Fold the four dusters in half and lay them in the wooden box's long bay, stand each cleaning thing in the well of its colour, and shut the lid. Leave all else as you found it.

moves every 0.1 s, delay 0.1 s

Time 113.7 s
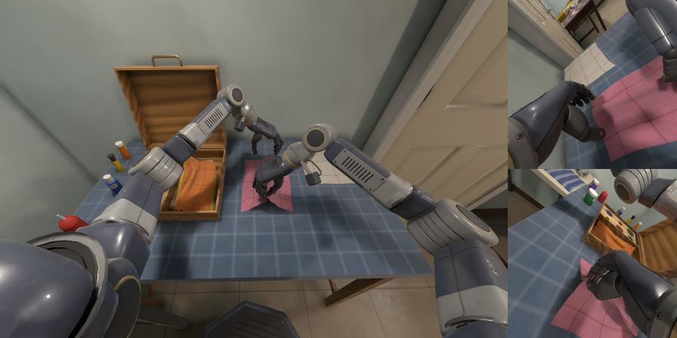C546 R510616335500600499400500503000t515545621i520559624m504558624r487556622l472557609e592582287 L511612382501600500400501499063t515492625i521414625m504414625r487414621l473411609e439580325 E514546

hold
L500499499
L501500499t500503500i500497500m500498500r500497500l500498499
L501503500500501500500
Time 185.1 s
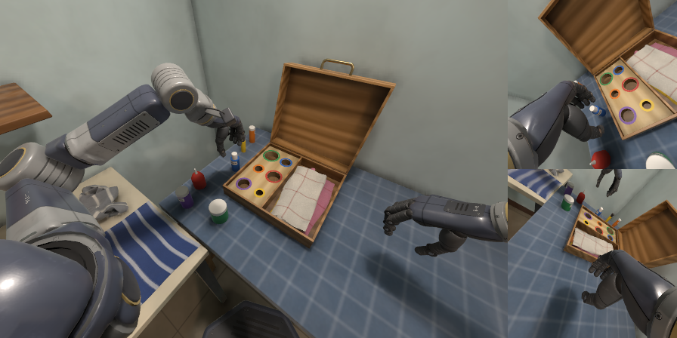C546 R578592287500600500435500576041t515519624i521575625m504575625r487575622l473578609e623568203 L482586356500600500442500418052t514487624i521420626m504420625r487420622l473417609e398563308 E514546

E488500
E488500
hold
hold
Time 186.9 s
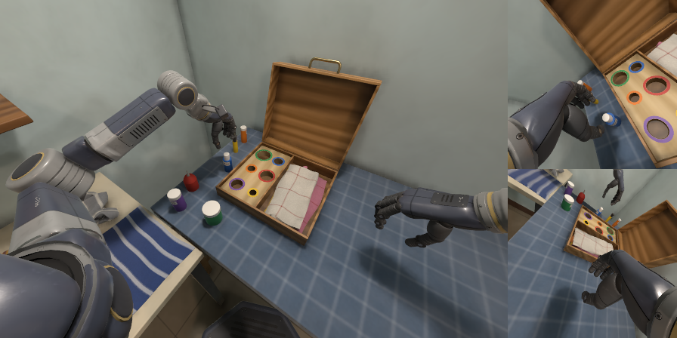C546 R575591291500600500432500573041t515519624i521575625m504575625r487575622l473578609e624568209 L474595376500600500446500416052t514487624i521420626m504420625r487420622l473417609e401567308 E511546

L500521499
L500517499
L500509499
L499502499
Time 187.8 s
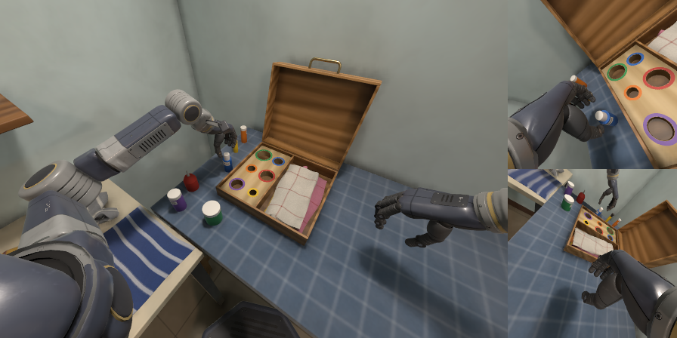C546 R575592291500600500432500573041t515519624i521575625m504575625r487575622l473578609e624568209 L474606377500600500446500416052t514487624i521420626m504420625r487420622l473417609e401573307 E511546

L499513499
L499517499
L499518499
L499517499
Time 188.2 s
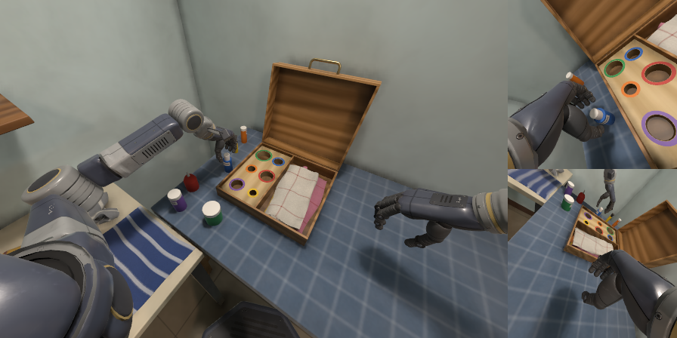C546 R575592291500600500432500573041t515519624i521575625m504575625r487575622l473578609e624569209 L474612377500600500446500416052t514487624i521420626m504420625r487420622l473417609e400576306 E511546

L500514499
L500510499
L500505499
L499501499
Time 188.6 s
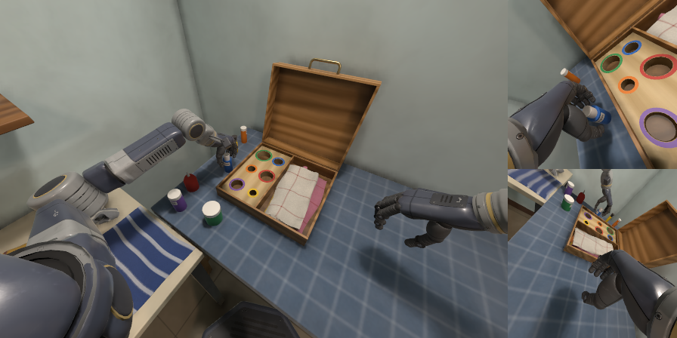C546 R575592291500600500432500573041t515519624i521575625m504575625r487575622l473578609e624568209 L474618376500600500446500416052t514487624i521420626m504420625r487420622l473417609e401580305 E511546

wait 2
Lt501495500i500505500m500504500r500505500l500504500
Lt501494500m500505500l500505500
Li500505500m500505500r500505500l500505500
Lt500496500i500506500m500505500r500506500l500505500
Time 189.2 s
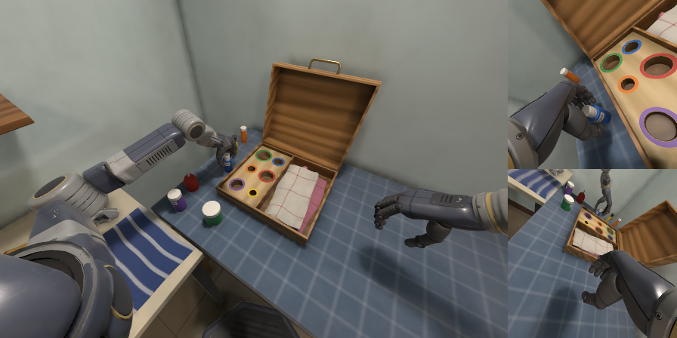C546 R575592291500600500432500573041t515519624i521575625m504575625r487575622l473578609e624568209 L474618376500600500446500416045t515483624i521423626m504423625r487423622l473421609e401580305 E511546

Lt500496500i500506500m500505500r500506500l500505500
Lt500496500i500506500m500505500r500506500l500505500
Lt500496500i500507500m500505500r500506500l500505500
Lt500496500i500507500m500505500r500506500l500505500
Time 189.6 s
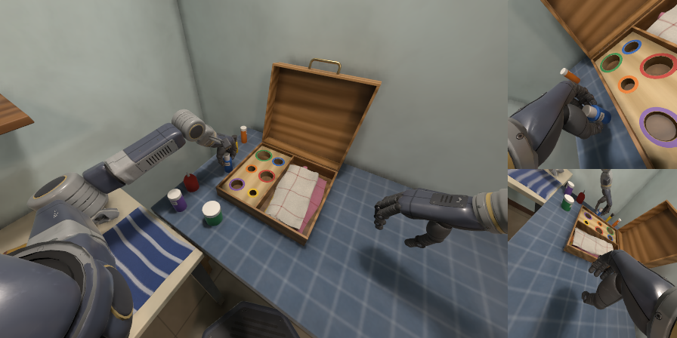C546 R575592291500600500432500573041t515519624i521575625m504575625r487575622l473578609e624568209 L474618376500600500446500416034t515479624i521430626m504429625r487430622l472427609e401580305 E511546

Lt499500500i500502499m500505500r500506500l500505500
Lm500505500r500506500l500505500
Lm500505500r500506500l500505500
Lt501495499i500503500m501500500r500502499l500505500
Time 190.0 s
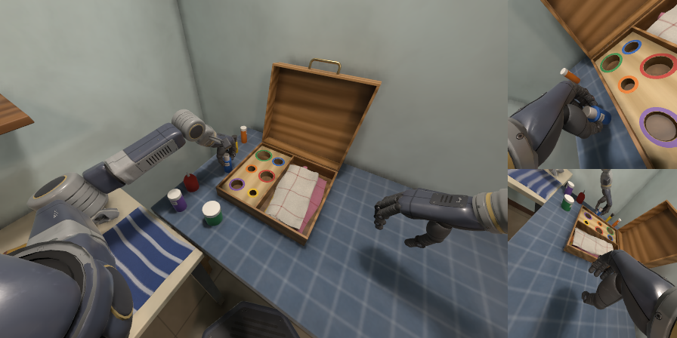C546 R575592291500600500432500573041t515519624i521575625m504575625r487575622l473578609e624568209 L474618377500600500446500416030t515479625i521433625m504435626r487439622l472434609e401580305 E511546

Lt501489498i500505499m500500499
Lt501487498i499506499m500501499r500499500
Lm500503499
Li499507499m500504499
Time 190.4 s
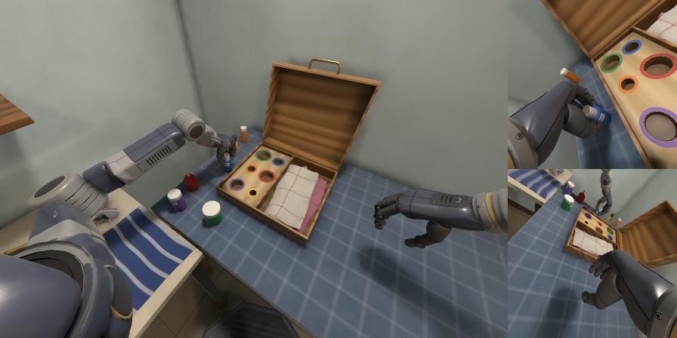C546 R575592291500600500432500573041t515519624i521575625m504575625r487575622l473578609e624568209 L474618377500600500446500416028t515477624i521434625m504434625r487440621l472438609e401580305 E511546

Li500508498
hold
hold
hold
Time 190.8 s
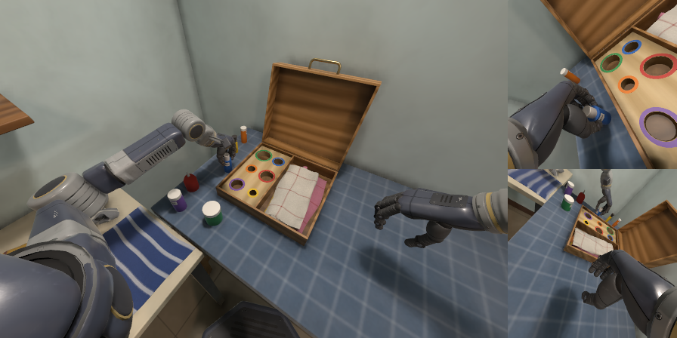C546 R575592291500600500432500573041t515519624i521575625m504575625r487575622l473578609e624568209 L474618377500600500446500416027t515477625i521434626m504435625r487440622l472438609e401580305 E511546

L500493499
L500486499e499490503
L500479499e499486504
L500475499e501486505
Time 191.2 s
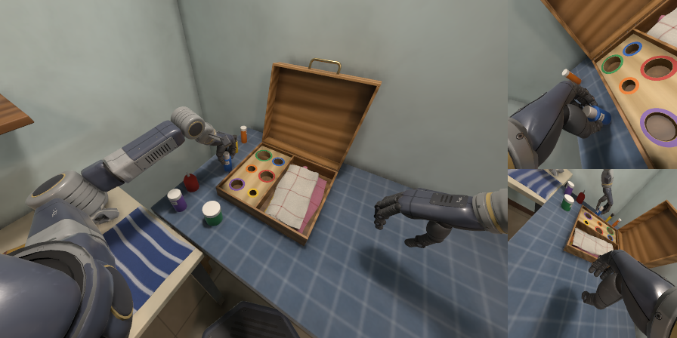C546 R575592291500600500432500573041t515519624i521575625m504575625r487575622l473578609e624568209 L474614376500600500446500416027t515477625i521434625m504435625r487440622l472438609e400577306 E511546

L502474499t501487497e503487506
L505476500t501485497i499508498e504486507
L513479499t501485496m501504498
L523482498i500509497
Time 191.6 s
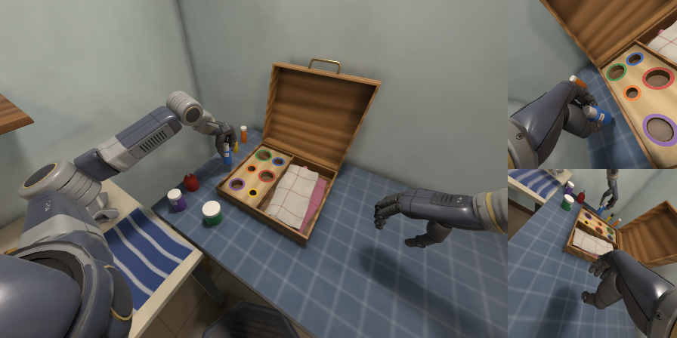C546 R575592291500600500432500573041t515519624i521575625m504575625r487575622l473578609e624568209 L475605377500600500446500416027t515476625i521434626m504435625r487440622l472438609e401572308 E511546

L528488498
L529494499t501486497
L528498500
L528499501e520495513
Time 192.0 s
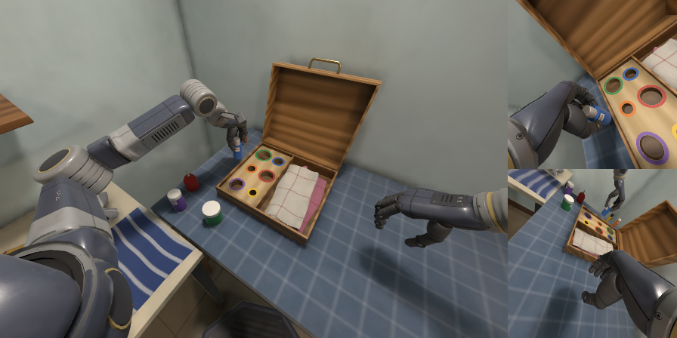C546 R575592291500600500432500573041t515519624i521575625m504575625r487575622l473578609e624568209 L488599376500600500446500416027t514476624i522434625m504434625r487440622l472438609e410568315 E511546

L530499502e522494513
L531500503e524494513
L531500502
L530499502
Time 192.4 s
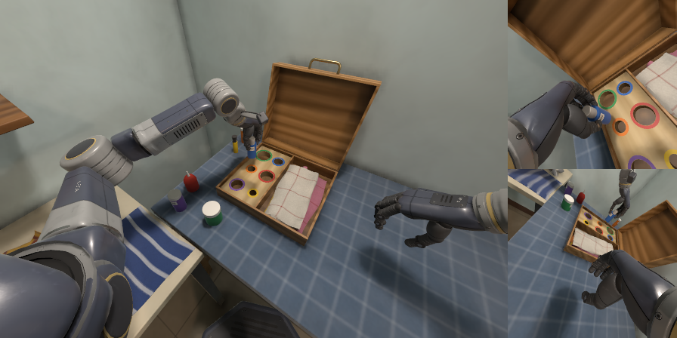C546 R575592291500600500432500573041t515519624i521575625m504575625r487575622l473578609e624568209 L501600378500600500446499416027t514476624i522434625m504434625r487440622l472438609e420566321 E511546

L529499503
L527500503
L525500502t503486497i499509498
L523501501e522495506
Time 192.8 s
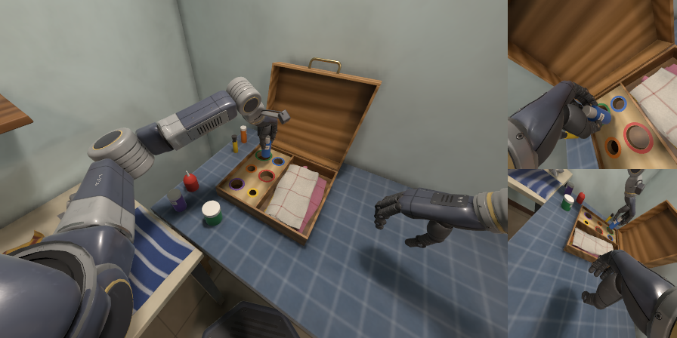C546 R575592291500600500432500573041t515519624i521575625m504575625r487575622l473578609e624568209 L514600379500600500446499416027t514476624i522434625m504434625r487440622l472438609e431565324 E511546

L520507500
L516512500
L511514499
L507512499
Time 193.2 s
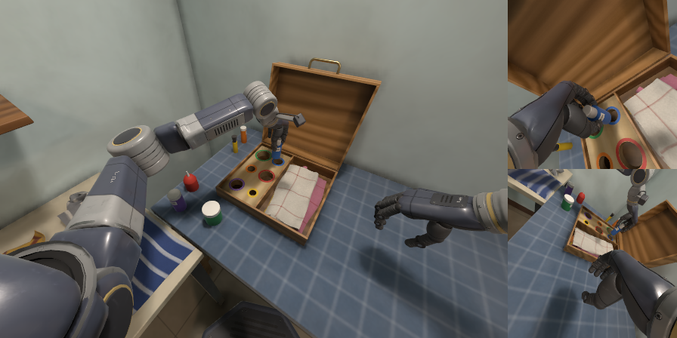C546 R574592291500600500432500573041t515519624i521575625m504575625r487575622l473578609e624568209 L522603379500600500446500416027t516476624i522434625m504434625r487440622l472438609e437565326 E511546

L503507499
hold
hold
hold
hold
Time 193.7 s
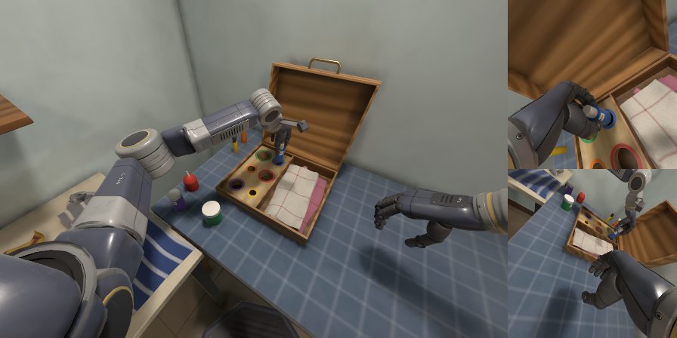C546 R575592291500600500432500573041t515519624i521575625m504575625r487575622l473578609e624568209 L524606379500600500446500416027t516476624i522434625m504434625r487440622l472438609e438567326 E511546

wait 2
L498498500
hold
L499499499
hold
L499501499
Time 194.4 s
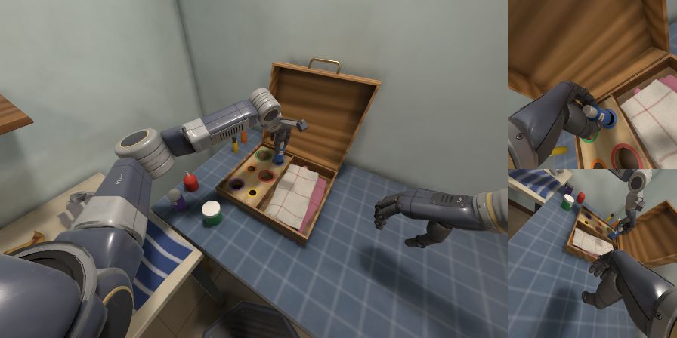C546 R575592291500600500432500573041t515519624i521575625m504575625r487575622l473578609e624568209 L524606379500600500446500416027t516476624i522434625m504434625r487440622l472438609e438567326 E511546

L499503499
L499504499
L499504499t500486497i499510497
L499504499
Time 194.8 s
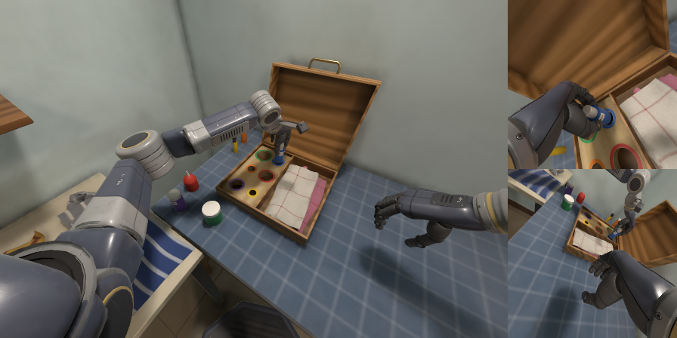C546 R575592291500600500432500573041t515519624i521575625m504575625r487575622l473578609e624568209 L524608379500600500446500416027t516476624i522434625m504434625r487440622l472438609e438568325 E511546

L499505499
L499505499
L499505499
L499504499
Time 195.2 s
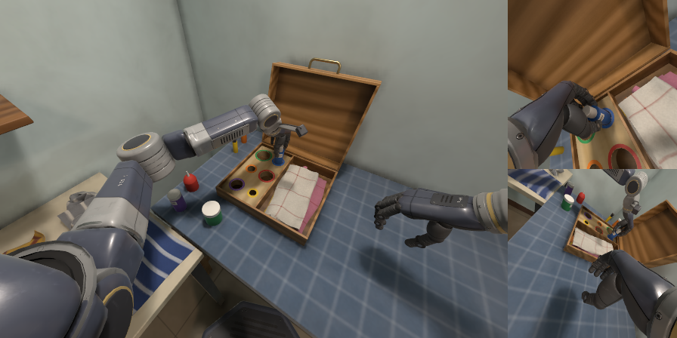C546 R575592291500600500432500573041t515519624i521575625m504575625r487575622l473578609e624568209 L524610379500600500446500416027t514476624i521434625m504434625r487440622l472438609e438569325 E511546

L499504499
L499504500
L499505500
L499505499
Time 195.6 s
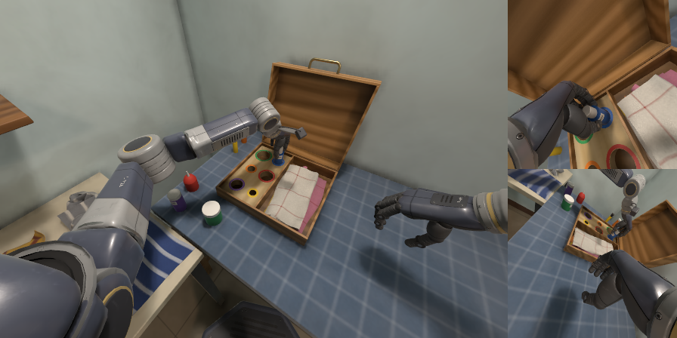C546 R575592291500600500432500573041t515519624i521575625m504575625r487575622l473578609e624568209 L524612380500600500446500416027t514476624i521434625m504434625r487440622l472438609e438570325 E511546

L499504499
L499504499t503486497m499504499
L499505499
L499505499e500500500
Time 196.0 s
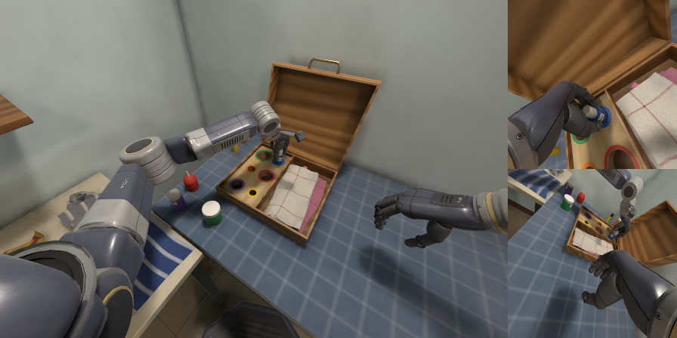C546 R575592291500600500432500573041t515519624i521575625m504575625r487575622l473578609e624568209 L524615380500600500446500416027t515476624i521434625m503435625r487440622l472438609e438572325 E511546

L499504499
L499502499
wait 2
L499499500
Lt501486497m501503499
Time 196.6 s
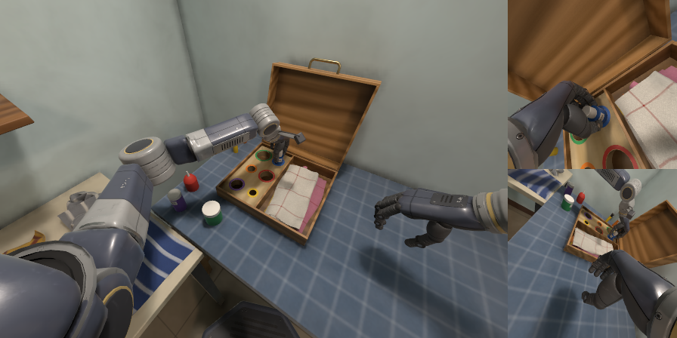C546 R575592291500600500432500573041t515519624i521575625m504575625r487575622l473578609e624568209 L524616380500600500446500416027t515476624i521434625m503435625r487440622l472438609e438572325 E511546

L499500499
hold
L499500499t500487497i500509498
Lt500494499i500504499m500502500
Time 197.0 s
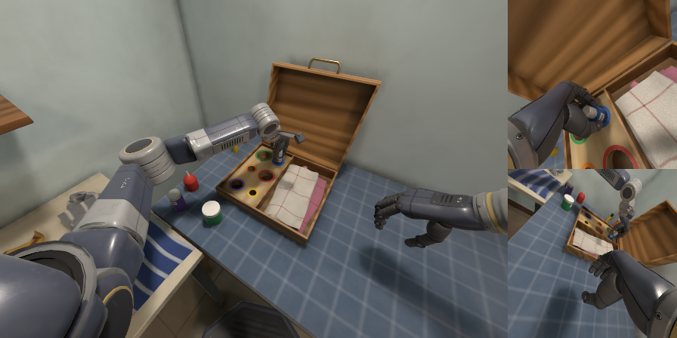C546 R575592291500600500432500573041t515519624i521575625m504575625r487575622l473578609e624568209 L524616380500600500446500416027t515476624i521434625m504435625r487440622l472438609e438572325 E511546

Lt500501500i500499500m499500500
Lt500502500i500498500m500498500r500498500l500498500
Lt501503500i500497500m500497500r500496500l500496500
Lt500503500i500496500m500496500r500495500l500495500
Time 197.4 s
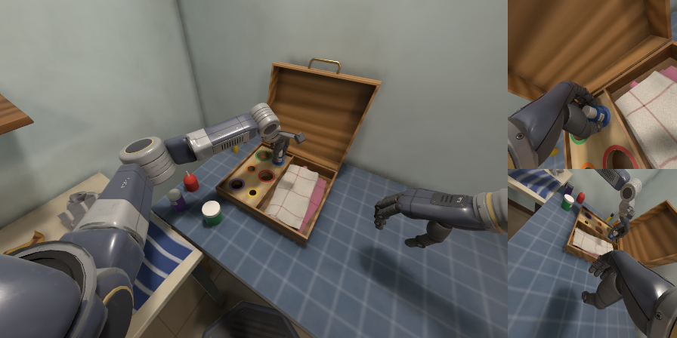C546 R575592291500600500432500573041t515519624i521575625m504575625r487575622l473578609e624568209 L524616380500600500446500416031t515478625i521432625m504433625r487439622l472437609e438572325 E511546

Lt500508500i500491500m500489500r500490500l500488500
Lt500506500i500491500r500485500l500487500
Lr500489500l500488500
Lt500501500r500493500
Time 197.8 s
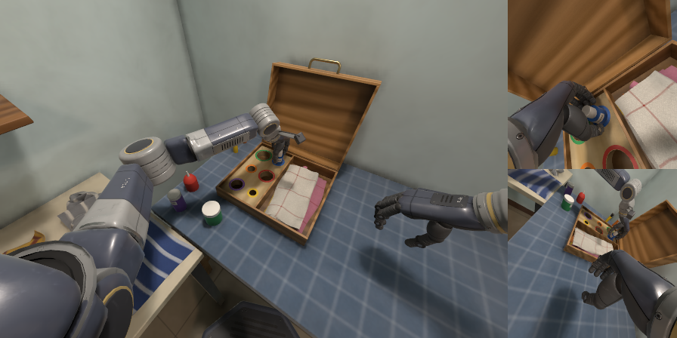C546 R575592291500600500432500573041t515519624i521575625m504575625r487575622l473578609e624568209 L524616380500600500446500416047t515485625i521423625m504423625r487425622l472424609e438572325 E511546

Lt500499500
Lt500499500
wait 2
L499491499
L499483499
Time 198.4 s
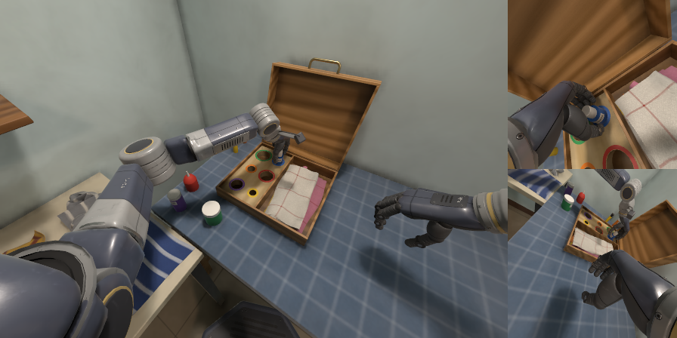C546 R575592291500600500432500573041t515519624i521575625m504575625r487575622l473578609e624568209 L524616380500600500446500416048t515485624i521422625m504422625r487421622l472420609e438572325 E511546

L499475499
L498471499i500501500m500501500r500501500
L495475500500498500500t500499500
L489482502500496500500l501501500e495488500
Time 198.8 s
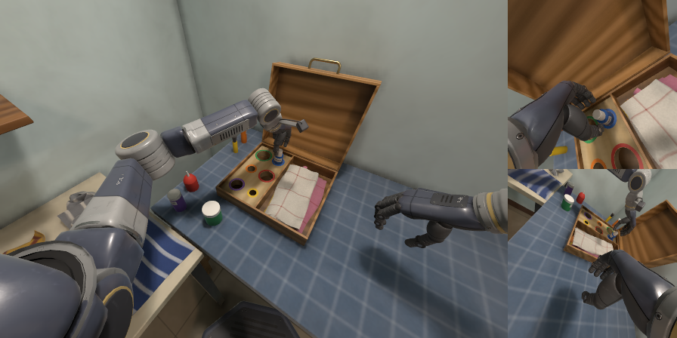C546 R574592291500600500432500573041t515519624i521575625m504575625r487575622l473578609e624568209 L523604380500600500447500415047t515484624i521422625m504422625r487422622l472420609e438566326 E511546

L476487506500495500500t500494500i499503500m500501500e486492498
L465490510500495500500t500498500i500502500m500502500r500502500l500502500e479496496
L457493513500494500500t500496500i500503500e475499494
L455495514500494500500t500499500i500501500l500502500e475500493
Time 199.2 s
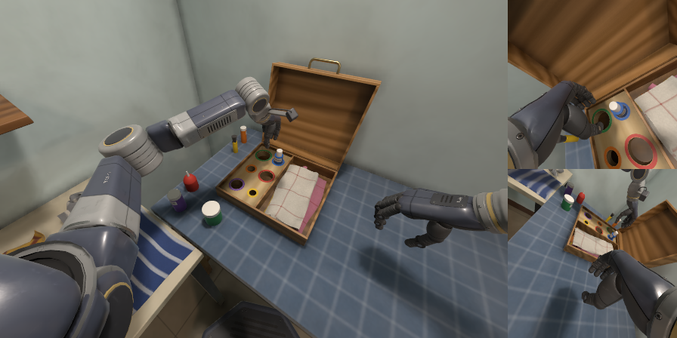C546 R574592291500600500432500573041t515519624i521575625m504575625r487575622l473578609e624568209 L513600383500600500453500412042t515481625i521424625m504424625r487423622l472421609e433564325 E511546

L458497515500495500500t500501500e478500493
L461499517500495500500t500501500m500501500r500501500
L462500523500495500500
L463501527500495500500l500501500
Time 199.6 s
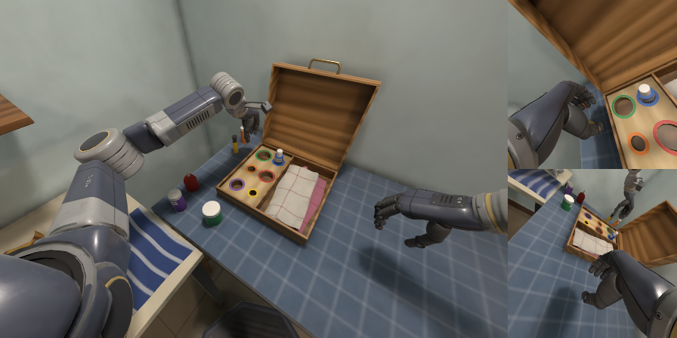C546 R575592291500600500432500573041t515519624i521575625m504575625r487575622l473578609e624569209 L493599393500600500462500408041t515481625i521425625m504425625r487425622l472422609e422565321 E511546

L466502529500495500500
L470504527500495500500e501500500
L480506518501496500500e501498501
L489507509501496500500e501500501
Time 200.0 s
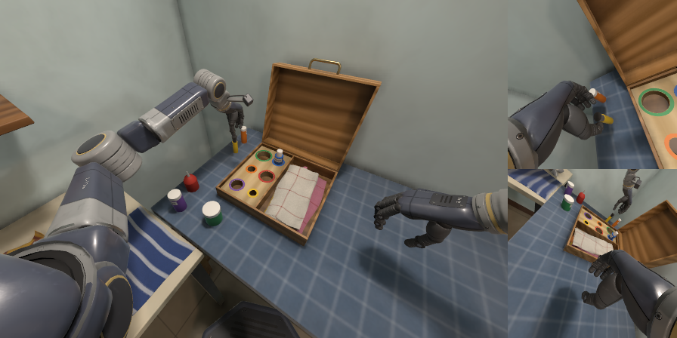C546 R575592291500600500432500573041t515519624i521575625m504575625r487575622l473578609e624569208 L481601403500600499468499405041t515481625i521425625m504425625r487425622l472423609e421565321 E511546

L496511504e502507500
L499515501e502510500
L500511499
hold
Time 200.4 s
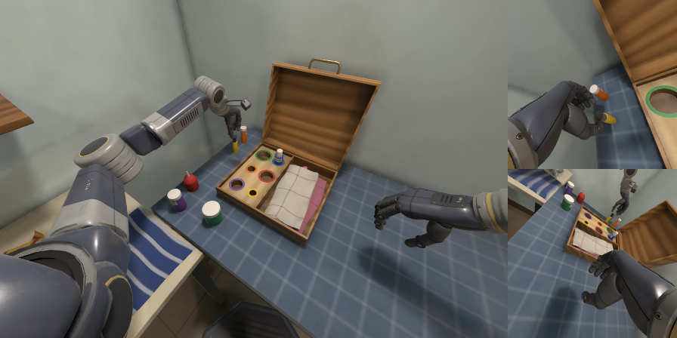C546 R575592291500600500432500573041t515519624i521575625m504575625r487575622l473578609e624568208 L480606405500600500470500405041t515481625i521425625m504425625r487425622l472423609e421568321 E511546

hold
L499503499
L499508499
L499513499
L500516499
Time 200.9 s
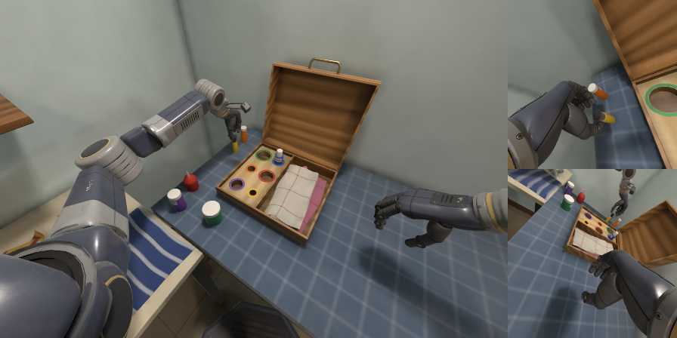C546 R575592291500600500432500573041t515519624i521575625m504575625r487575622l473578609e624568209 L479609405500600500470500405041t515481625i521425625m504425625r487425622l472423609e421570320 E511546

L500517499
L499516499
L499513499
L499510499
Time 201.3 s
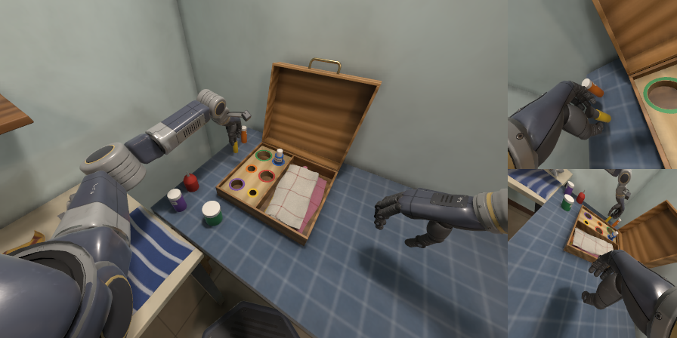C546 R575592291500600500432500573041t515519624i521575625m504575625r487575622l473578609e624568209 L479616405500600500470500405041t515481625i521425625m504425625r487425622l472423609e421573320 E511546

L500505499
hold
L500499499
hold
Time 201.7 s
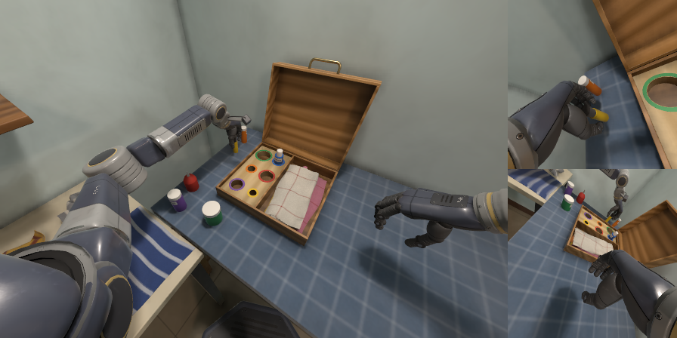C546 R575592291500600500432500573041t515519624i521575625m504575625r487575622l473578609e624568209 L479618405500600500470500405041t515481625i521425625m504425625r487425622l472423609e421574320 E511546

Lt500496500i500504500m500504500r500505500l500504500
Lt500495500i500505500m500505500r500506500l500505500
Lt500495500i500505500m500505500r500506500l500505500
Lt500495500i500505500m500505500r500506500l500505500
Lt500495500i500505500m500505500r500506500l500505500
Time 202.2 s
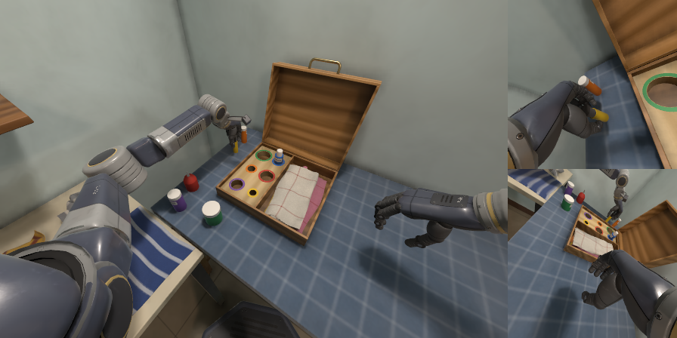C546 R575592291500600500432500573041t515519624i521575625m504575625r487575622l473578609e624568209 L479618405500600500470500405031t515476625i521430625m504431625r487431622l472428609e421574320 E511546

Lt500495500i500505500m500505500r500506500l500505500
Lt500495500i500505500m500505500r500506500l500505500
Lt500495500i500505500m500505500r500506500l500505500
Lt500495500i500505500m500505500r500506500l500506500
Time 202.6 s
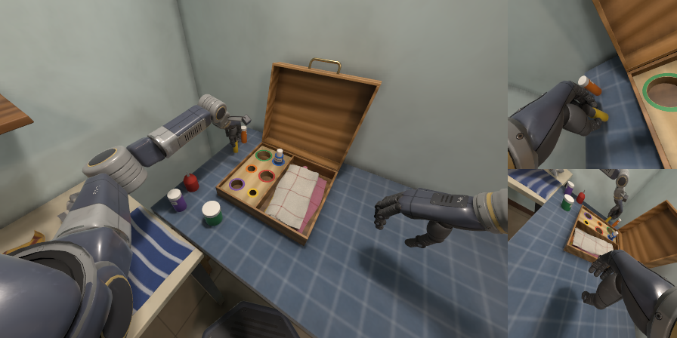C546 R575592291500600500432500573041t515519624i521575625m504575625r487575622l473578609e624568209 L479618405500600500470500405019t515471625i521437626m504437625r487439622l472435609e421574320 E511546

Lt500499500i500501500m500506500r500506499l500506500
Lt500496498i500502499m500501499r500503499l500505500
Lt500489497i500505499m500501499
Lt501486496i500506498
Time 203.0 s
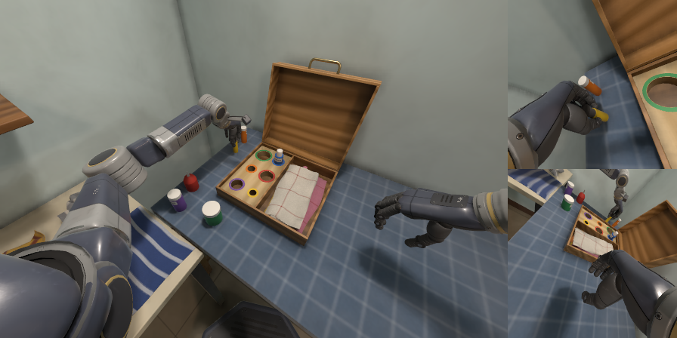C546 R575592291500600500432500573041t515519624i521575625m504575625r487575622l473578609e624568209 L479618405500600500470500405017t515471625i521438626m504440626r487445621l472441609e421574320 E511546

Lt501488497m501503499
Li499507497m501505498
hold
hold
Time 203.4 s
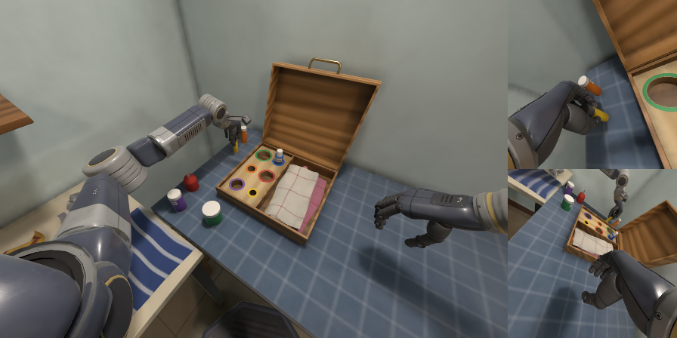C546 R575592291500600500432500573041t515519624i521575625m504575625r487575622l473578609e624568209 L479618405500600500470500405015t515468624i521438625m504439626r487445621l472442609e421574320 E511546

Lt501489497
Lt501488497i500508498
hold
hold
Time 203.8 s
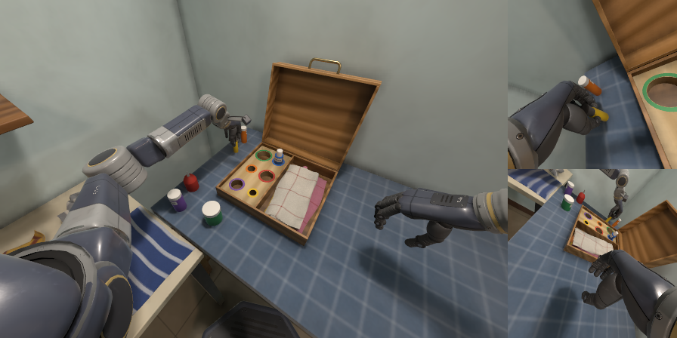C546 R575592291500600500432500573041t515519624i521575625m504575625r487575622l473578609e624568209 L479618405500600500470500405015t515468624i521438625m504439626r487445621l472442609e421574320 E511546

L499492499t501487496e501494502
L499484499e500489502
L500477498m500505498
L500474496
